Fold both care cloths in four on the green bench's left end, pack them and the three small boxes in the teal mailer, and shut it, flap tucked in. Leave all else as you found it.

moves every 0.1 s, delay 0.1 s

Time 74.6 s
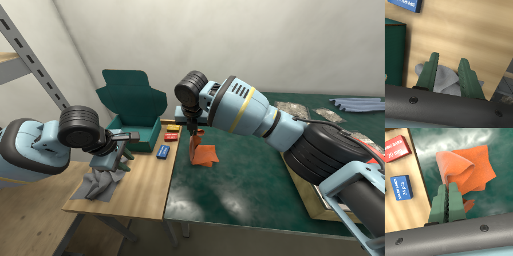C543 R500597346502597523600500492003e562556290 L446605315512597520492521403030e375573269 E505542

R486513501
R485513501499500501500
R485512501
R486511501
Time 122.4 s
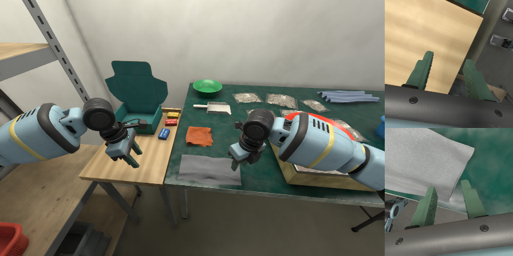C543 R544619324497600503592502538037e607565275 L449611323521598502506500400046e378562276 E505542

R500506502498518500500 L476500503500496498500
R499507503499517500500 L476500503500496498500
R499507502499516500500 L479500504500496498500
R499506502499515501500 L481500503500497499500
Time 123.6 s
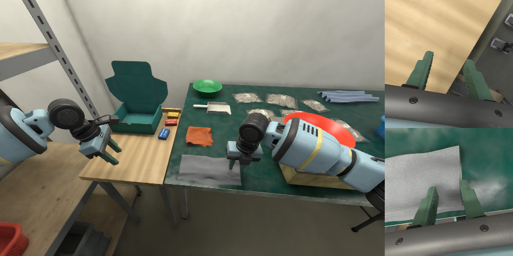C543 R544625326496600501600504491034e604569275 L431611326526596504517500401046e367559265 E505542

R500507499499505500500
R499508499500506500500
R499507499500505500500
R500506500500503500500
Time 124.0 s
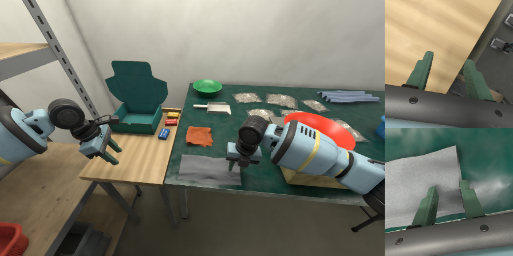C543 R544628325496600500599503483034e604571275 L431611326526597504517500401046e368559265 E505542

R500505500
R500504500
R500504500
R500503500500500500497
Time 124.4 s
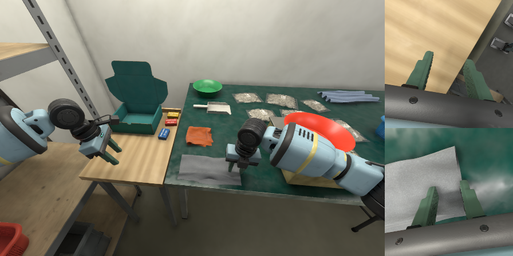C543 R544629325496600500598504482034e604572275 L431611326526597504517500401046e368559265 E505542

R500502500
hold
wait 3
R498502500500500500494
R497502500500500500490
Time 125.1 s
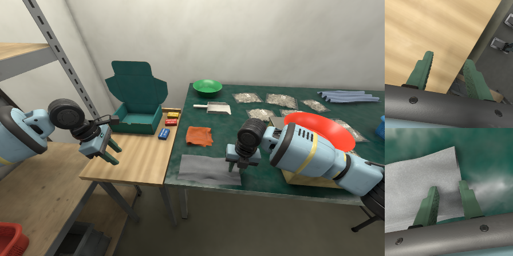C543 R544630325497600500598503482031e604572275 L431611326526597504517500401046e368559265 E505542

R497502500
R496502500500499501493
R496502500
R496501500500500501496
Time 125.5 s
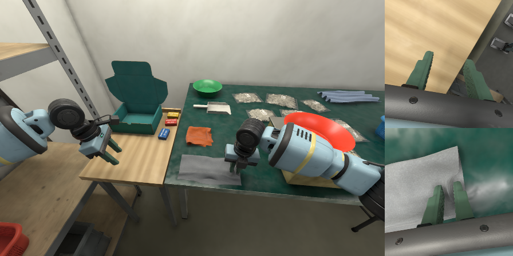C543 R543630326497600501598503482015e603572275 L431611326526597504517500401046e367559265 E505542

R496501500
R497501501499500500496
R497501501
R497501500500500500495
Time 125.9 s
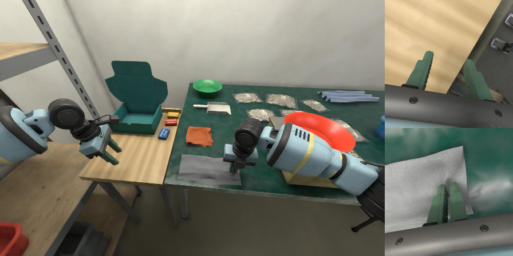C543 R541630326497600500598503482005e602572276 L431611326526597504517500401046e368559265 E505542

R497501500
R497501500
hold
hold
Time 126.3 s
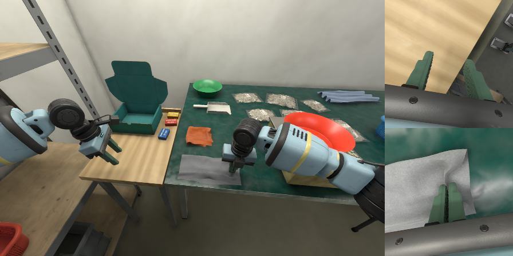C543 R540630326497600500598503482003e601572276 L431611326526597504517500401046e367559265 E505542

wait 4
R501501500500500501510
R502501500500500502511
R503501500500500503500
R505501499500500503507
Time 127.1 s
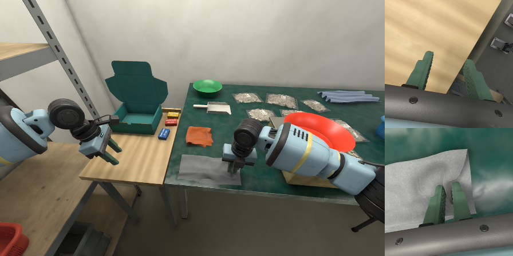C543 R540630326495600501598505482013e603573275 L431611326526596504517500401046e368559265 E505542

R506501499500500502500
R506501499500500502508
R505501499500500502500
R505502499500500502500
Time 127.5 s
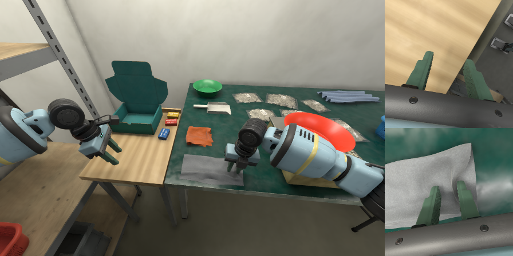C543 R542629326491600501598509483027e605573274 L431611326526596504517500401046e368559265 E505542

hold
R503502500
hold
hold
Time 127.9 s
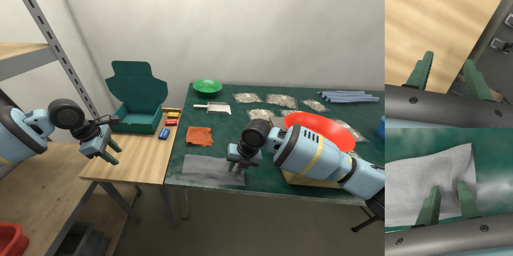C543 R543629325489599501598511483027e606573273 L431611326526596504517500401046e368559265 E505542

R501502500500500495500
R501502500499500492505
R502502500499500494500
R503501499500500497510
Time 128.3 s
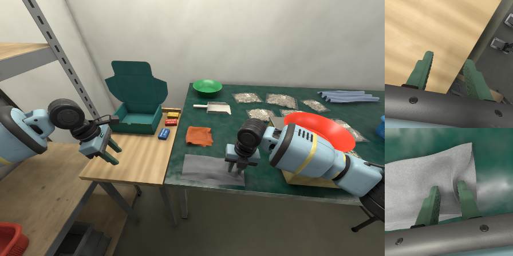C543 R543630325497600500598503483031e603572275 L431611326526597504517500401046e368559265 E505542

R504501499 L500500500
R503501500
R502500500500501503500
R501500500500501505493
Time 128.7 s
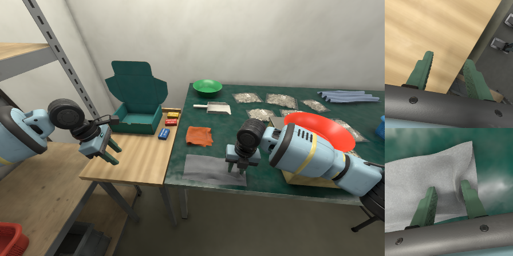C543 R544630325496600501598504482037e604572274 L431611326526596504517500401046e368559265 E505542

R500501500500500504500
R499502500500500501491
R497502500
R496502500500499501494
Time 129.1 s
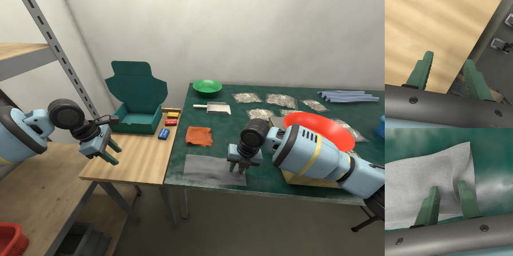C543 R544629325494600501598506482029e605573273 L430611326526597504517500401046e367559265 E505542

R495502501
R495502501500500501495
hold
R496501500
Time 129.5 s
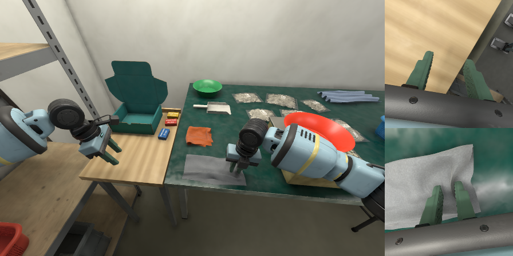C543 R543629326493600501598507482019e604573274 L430611326526597504517500401046e367559265 E505542

hold
hold
hold
R498502500500500501493
R497502500500500501491e500498501
